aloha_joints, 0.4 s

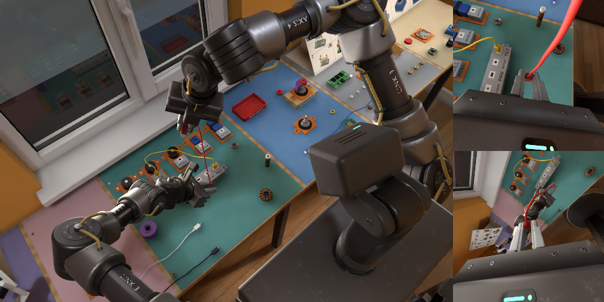R joints 136 6 -97 97 -69 27 53, 488 25 513, 29 20 -93, -63 -69 -35, 13. L joints 84 19 -119 92 -16 7 -108, 518 -25 107, 0 -70 -72, -100 1 -1, 16. Torso joints 758. Base. Camera 32 243 1130, 46 -33 -83, -64 -77 -5
[1.459, 0.326, -2.085, 1.598, -0.286, 0.122, -1.893, 0.15, 2.377, 0.097, -1.697, 1.697, -1.205, 0.468, 0.919, 0.12, 0.758, 0.000, 0.000, 0.000]

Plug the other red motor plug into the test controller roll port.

[1.461, 0.340, -2.080, 1.615, -0.287, 0.096, -1.874, 0.00, 2.367, 0.095, -1.709, 1.709, -1.201, 0.441, 0.905, 0.00, 0.758, 0.000, 0.000, 0.000]
